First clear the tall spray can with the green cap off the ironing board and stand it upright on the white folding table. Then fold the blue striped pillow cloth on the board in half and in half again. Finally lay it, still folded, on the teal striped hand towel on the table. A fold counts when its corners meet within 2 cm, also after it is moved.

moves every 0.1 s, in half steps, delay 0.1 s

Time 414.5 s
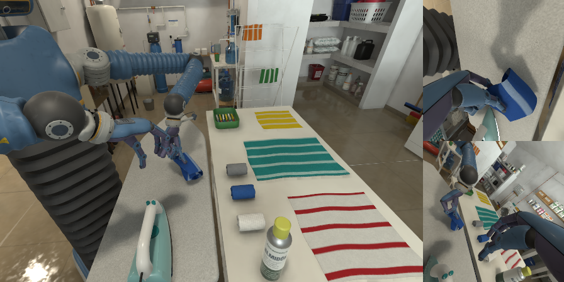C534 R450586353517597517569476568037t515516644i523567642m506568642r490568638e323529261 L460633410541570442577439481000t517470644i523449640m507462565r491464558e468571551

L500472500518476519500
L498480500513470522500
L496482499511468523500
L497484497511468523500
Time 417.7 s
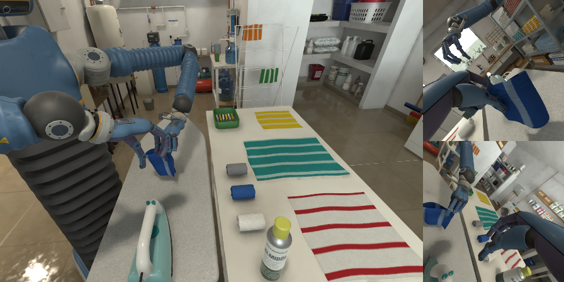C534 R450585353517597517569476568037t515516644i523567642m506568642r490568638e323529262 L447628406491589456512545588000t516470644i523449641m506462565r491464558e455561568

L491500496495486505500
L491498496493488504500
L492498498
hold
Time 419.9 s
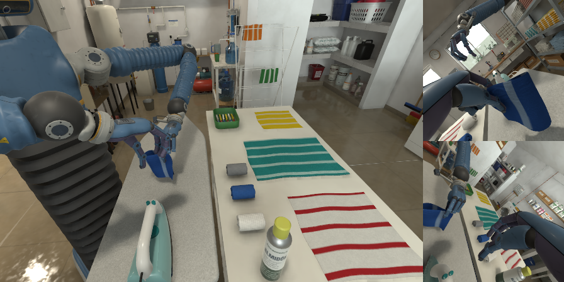C534 R450586353517597517569476568037t515516644i523567642m506568642r490568638e323529262 L446629405493586450500550587000t516470644i523449640m506462565r491464558e454562569

hold
Le498510500
hold
hold
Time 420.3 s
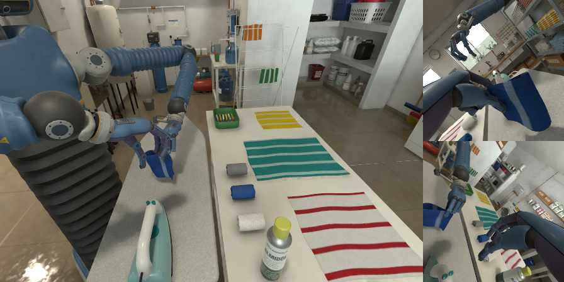C534 R450585353517597517569476568037t515516644i523567642m506568642r490568638e323529261 L446629405493586450500550587000t516470644i523449640m506462565r491464558e453563569

Le498510501
L496496499
hold
Le497514503
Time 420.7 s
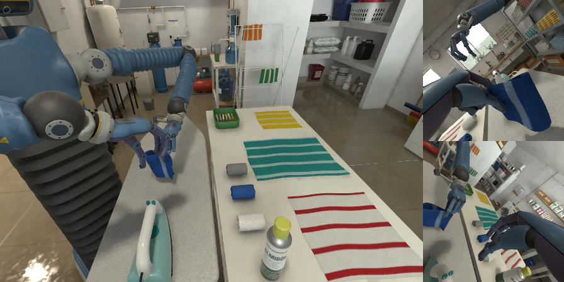C534 R450585353517597517569476568037t515516644i523567642m506568642r490568638e323529261 L446629405493586450500550587000t516470644i523449640m506462565r491464558e453564569

hold
Le496518501
hold
Le496518501
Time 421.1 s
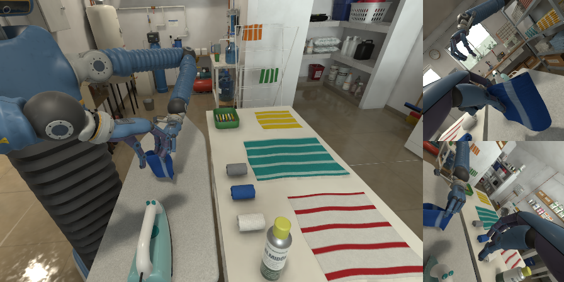C534 R450586353517597517569476568037t515516644i523567642m506568642r490568638e323529261 L446629405493586450500550587000t516470644i523449640m506462565r491464558e452566570

hold
Le495518503
Le493522502
Le491528504
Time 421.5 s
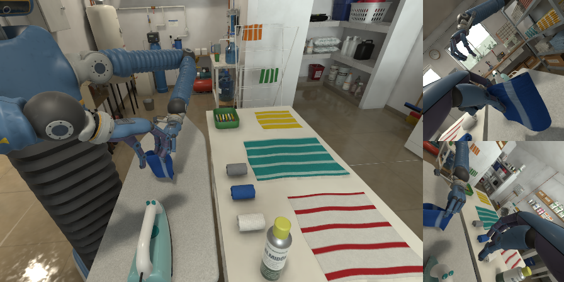C534 R450586353517597517569476568037t515516644i523567642m506568642r490568638e323529261 L446629405493586450500550587000t516470644i523449640m506462565r491464558e452568570

Le491528504
Le490528506
Le489532503
Le484542504
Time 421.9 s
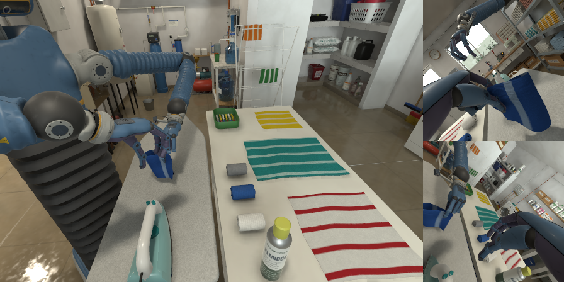C534 R450586353517597517569476568037t515516644i523567642m506568642r490568638e323529261 L446629405493586450500550587000t516470644i523449640m506462565r491464558e449575571

Le483546504
Le481550503
Le479554503
Le475562502
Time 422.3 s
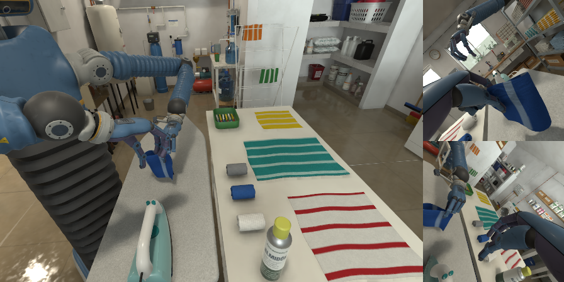C534 R450585353517597517569476568037t515516644i523567642m506568642r490568638e323529261 L446629405493586450500550587000t516470644i523449640m506462565r491464558e445585573

L498496501e473562501
L504504509498500500500e479526509
L512512519494500500500e487478519
L519520530490500500500e470488528
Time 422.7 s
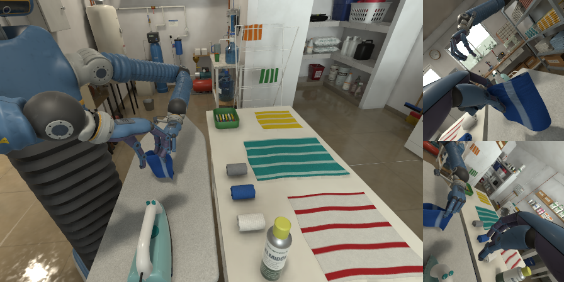C534 R450586353517597517569476568037t515516644i523567642m506568642r490568638e323529262 L447630406493586449500551586000t516470644i523449640m506462565r491464558e440590575

L528526538488500499500e439540530
L531530543485500500500
L532528545485500500500
L527528548486500499500
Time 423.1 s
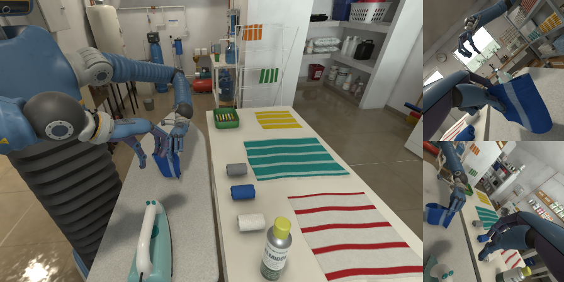C534 R450586353517597517569476568037t515516644i523567642m506568642r490568638e323529261 L452635413493581442500558582000t516470644i523449640m506462565r491464558e428599580

L525530549488500499500
L518534550490500500500e400584496
L516534551490500500500e409568494
L509534554492500500500
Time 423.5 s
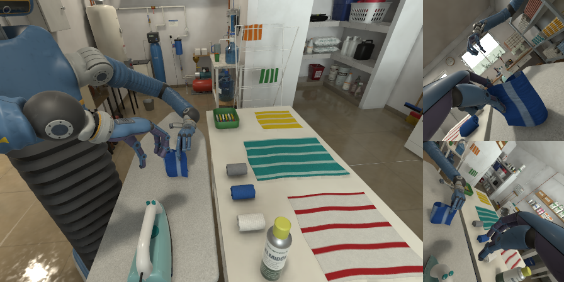C534 R450585353517597517569476568037t515516644i523567642m506568642r490568638e323529261 L458642423493575435500565576000t516470644i523449641m506462565r491464558e404622580

L505536553492500500500
L503534546
L501532537496500499500
L501526529
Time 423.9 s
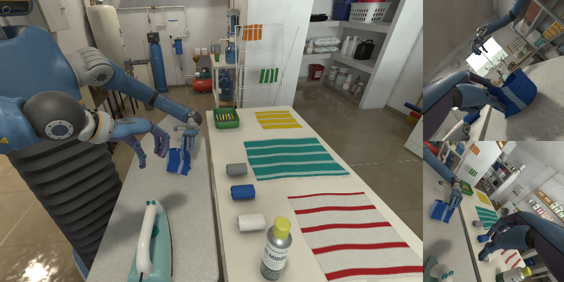C534 R450585353517597517569476568037t515516644i523567642m506568642r490568638e324529262 L459650435493571430500570571000t516470644i523449641m506462565r491464558e384634578

L499522520e484504500
L498512510e498498501
L497504503
hold
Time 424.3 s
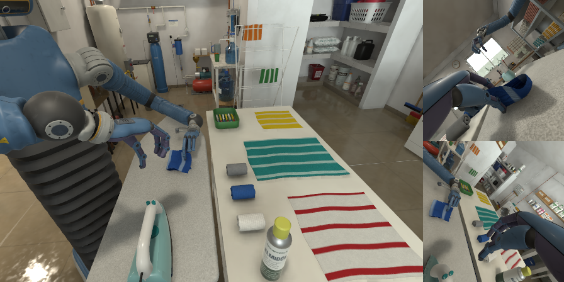C534 R450585353517597517569476568037t515516644i523567642m506568642r490568638e324529262 L460654438493570429500571571001t516471644i523448641m506462565r491464558e381635578

hold
L497496497500500500500i500504498
L497488497496500501500
L497478495492500500500
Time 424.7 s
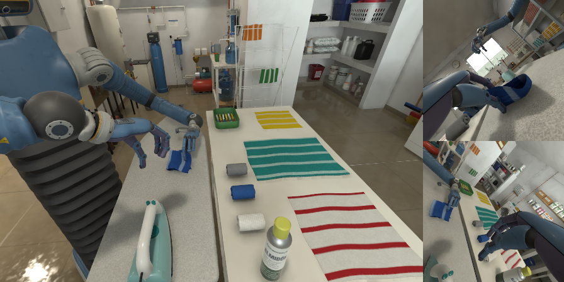C534 R450586353517597517569476568037t515516644i523567642m506568642r490568638e324529262 L460654438493570429500571570001t517471644i523448640m506462565r491464558e381635578

L498472493488500499500
L497472495488500499500
L499482498
hold
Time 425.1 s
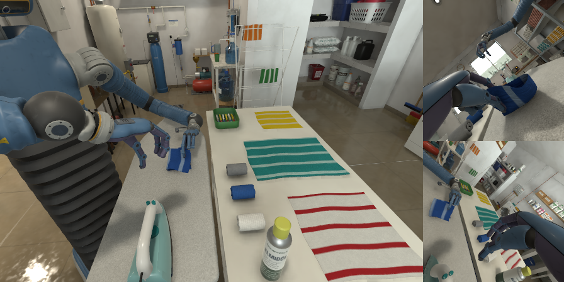C534 R450585353517597517569476568037t515516644i523567642m506568642r490568638e324529262 L460649437493564424500576565000t517470644i524448640m506462565r491464558e378639574

L498496500
hold
hold
hold
hold
hold
L498496500
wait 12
Lt501505500
hold
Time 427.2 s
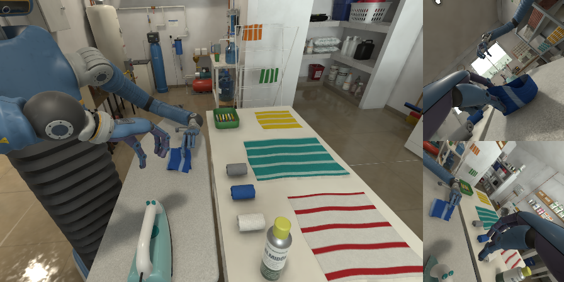C534 R450586353517597517569476568037t515516644i523567642m506568642r490568638e324529262 L460649437493565424500576565000t517470644i524448640m506462565r491464558e378639574

Lt501505500
Lt500505500i499504498
Lt499505500
Lt499505500
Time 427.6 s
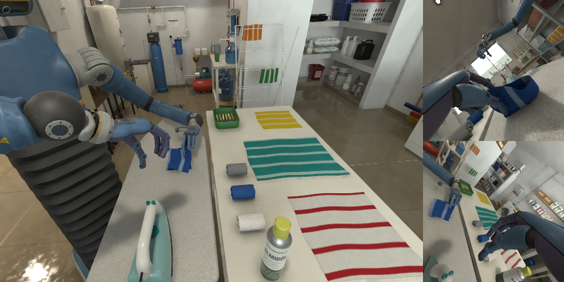C534 R450586353517597517569476568037t515516644i523567642m506568642r490568638e324529262 L460649437493564424500576565004t518477645i523452639m507463566r491464558e378639574

Lt499505500i499503498
Lt499505500i499503498
Lt499505500i499503498
Lt499505500i499503498
